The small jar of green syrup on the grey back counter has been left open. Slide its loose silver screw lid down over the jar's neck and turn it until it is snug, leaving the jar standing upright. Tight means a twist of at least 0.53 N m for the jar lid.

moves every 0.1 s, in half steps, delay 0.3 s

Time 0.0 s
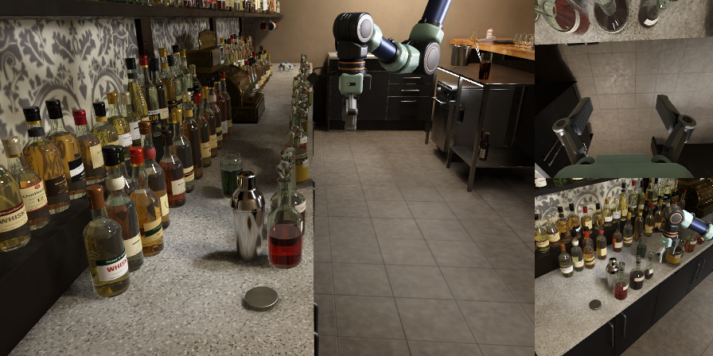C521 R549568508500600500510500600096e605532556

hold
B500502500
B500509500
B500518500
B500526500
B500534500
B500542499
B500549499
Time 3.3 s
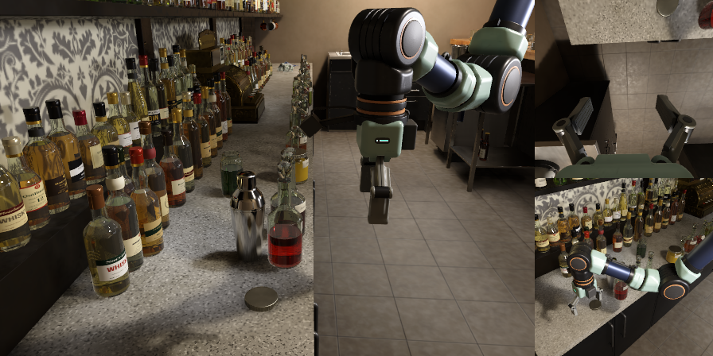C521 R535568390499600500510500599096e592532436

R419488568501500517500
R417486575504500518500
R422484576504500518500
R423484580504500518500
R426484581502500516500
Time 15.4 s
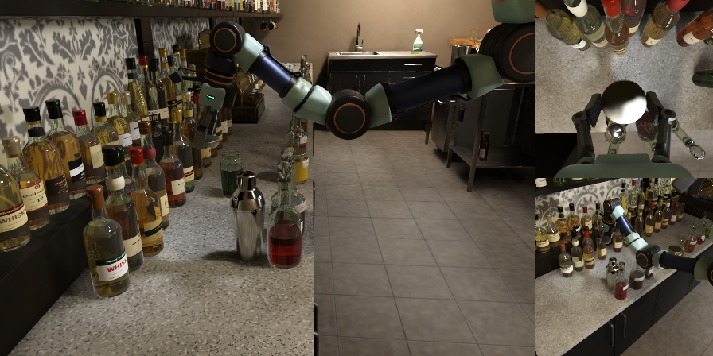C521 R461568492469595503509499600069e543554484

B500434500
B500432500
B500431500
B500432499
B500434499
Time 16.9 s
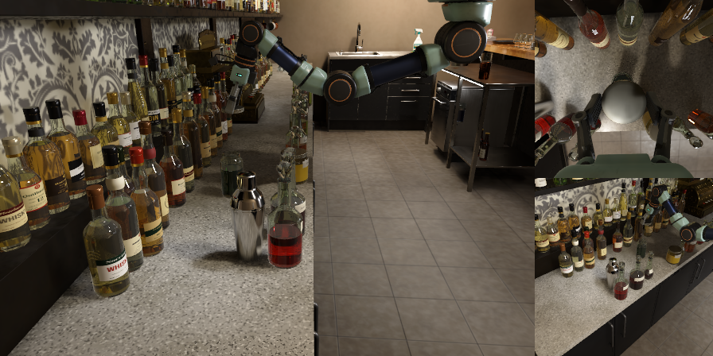C521 R470568579469595504510500600069e553554570

hold
hold
hold
R496510498
R492526496
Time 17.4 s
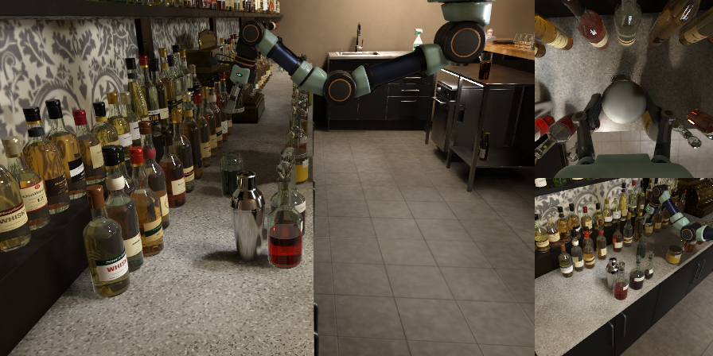C521 R470568578469595503510500600069e553554569

R487548493
R481568489
R477576487
R477572487498500501500
R483554491
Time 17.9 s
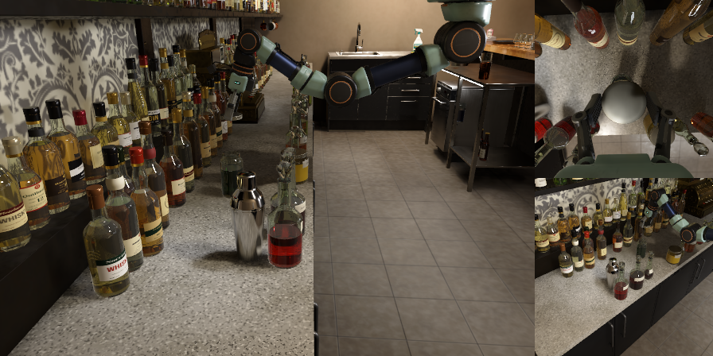C521 R467578577470595503510500600069e553556569

R489534493
R495514496
hold
hold
hold
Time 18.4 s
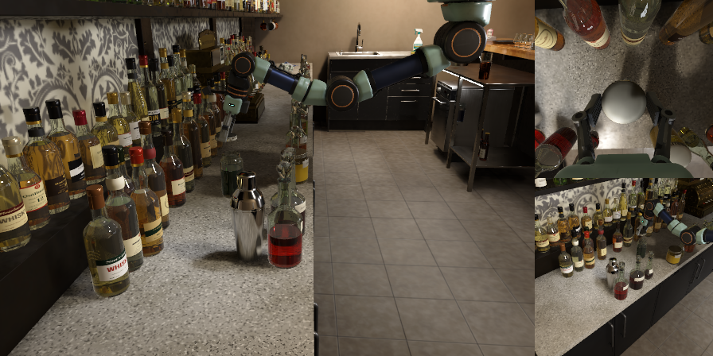C521 R463591574469595503510500600069e554558567

R500500500
R503506500
R507516502
R511528504
R515540506
R514542505
R510538503
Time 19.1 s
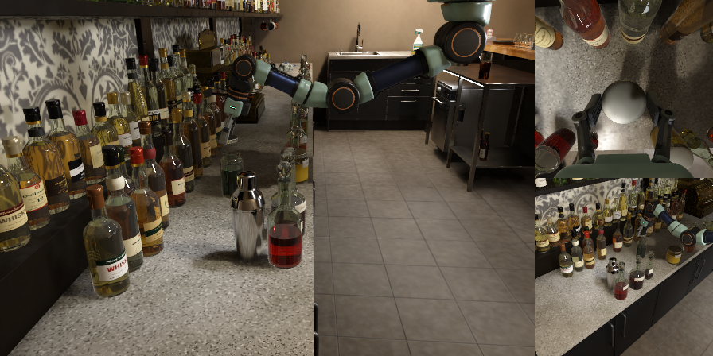C521 R465594575469595503510500600069e556561568

R503528500
R500518500
R500514500
R500514500
R500512500
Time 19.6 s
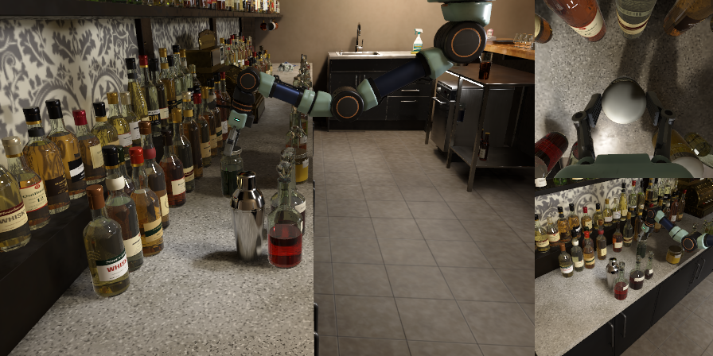C521 R466603576469595503510500600069e558566568

R500506500
R500504500
hold
hold
R500502500500500500521
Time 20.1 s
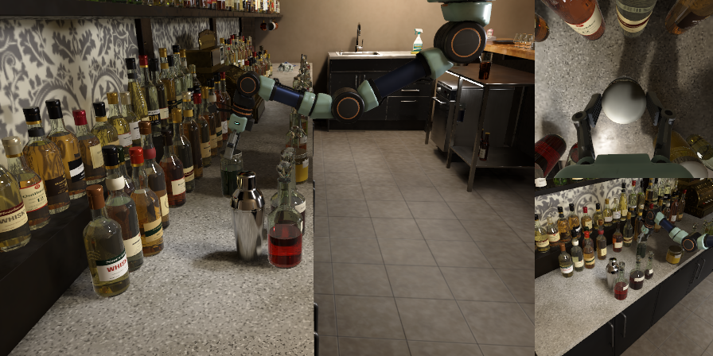C521 R467605576469595503510500600069e559567568

hold
R500508500
R502518499
R504532499
R504540499
R503538500
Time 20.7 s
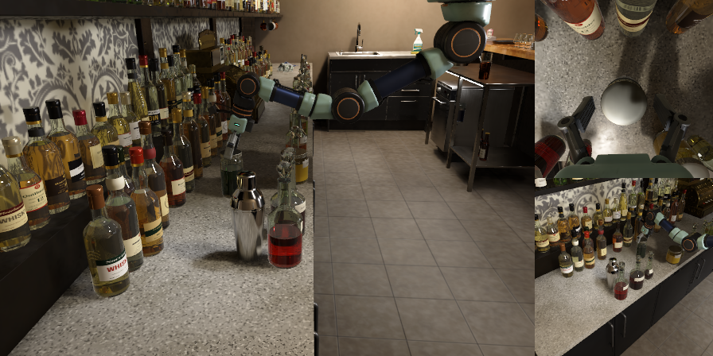C521 R467607576469595503510500599090e559568568

R503528500
R500514500
R500504500
hold
R500500500500500500493
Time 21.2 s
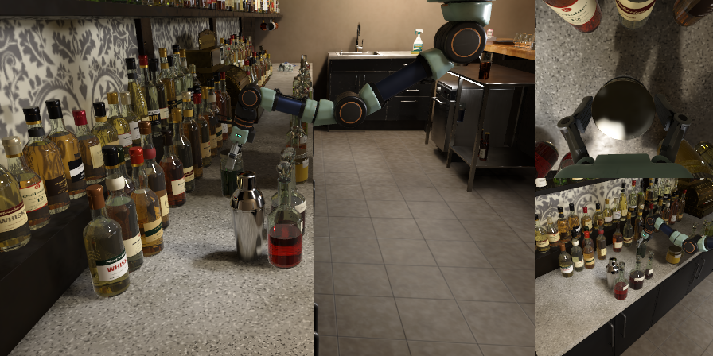C521 R468615575469595503510500600090e561570568

R500500500
hold
hold
R500500500500500500460
R500500500500500500460
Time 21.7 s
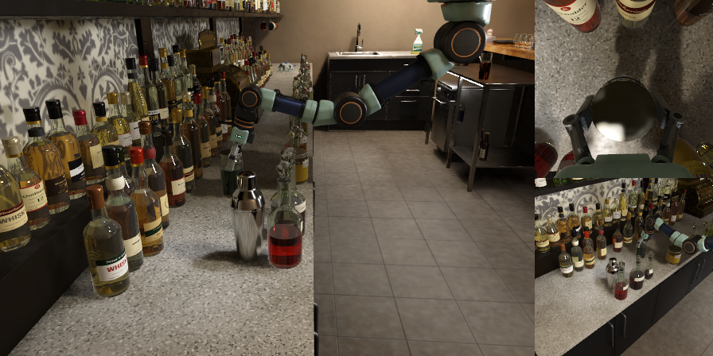C521 R468615575469595503510500600083e561570568

R500500500500500500460
R500500500500500500490
R500500500500500500490
R500496500500500500490
R503492500
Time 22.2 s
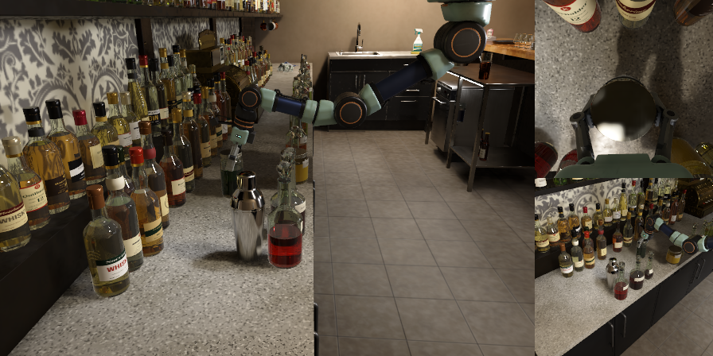C521 R468615575469595503510500600073e561570567

R517488499
R530488497
R530498497
R523502497
R509502498
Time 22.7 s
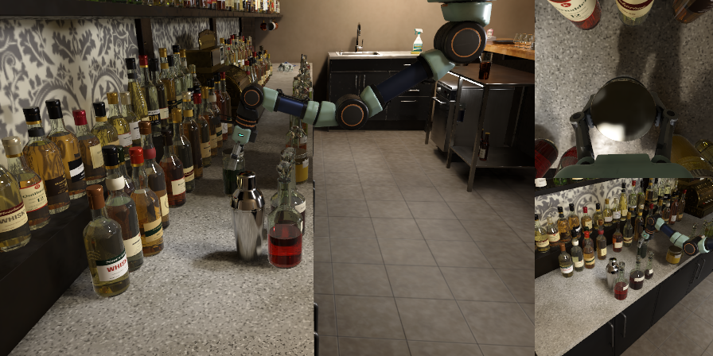C521 R471614575469595503510500600073e564574567

R500502500
hold
hold
R500502500500500500517
R500498500
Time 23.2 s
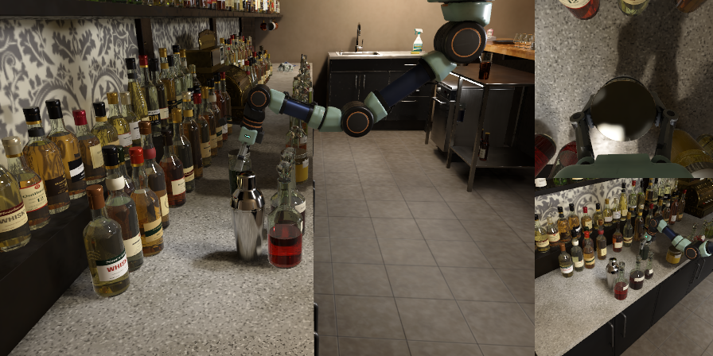C521 R474615575469595503510500600073e566578567

R500486500498500491500
R500472500499500483500
R496464501498500478500
R497466500498500478500
R498466501497500480500
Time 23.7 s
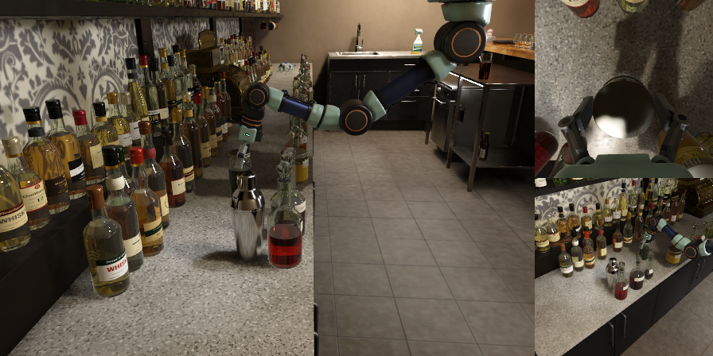C521 R474612575475597503510500599090e563574567

R500464500497500480500
R498462501498500478500
R500466500498492478500
R500480500500454487500
R500492500499414496460
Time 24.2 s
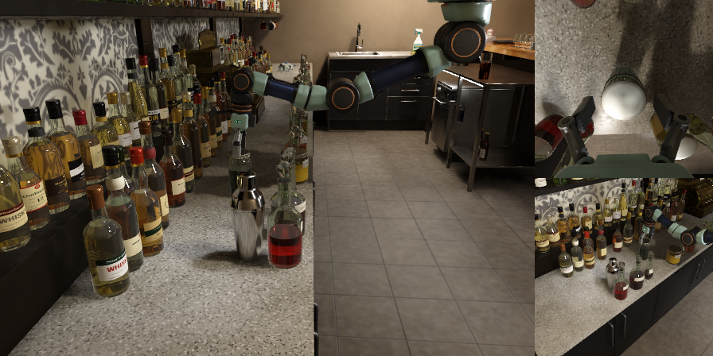C521 R474603575494600501510500599090e553554568

R502500499500396500460
R500500500500398500460
R500500500500434500462
R500500500
hold
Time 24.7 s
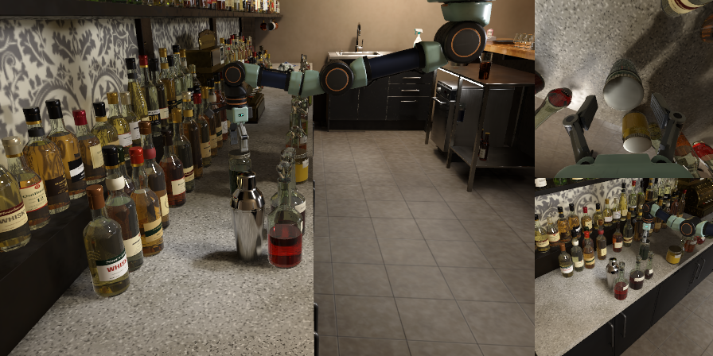C521 R474600575500600500442500582072e550546569

hold
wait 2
R500504500
R502508499
R504512499500502500500
R504514499500506500500
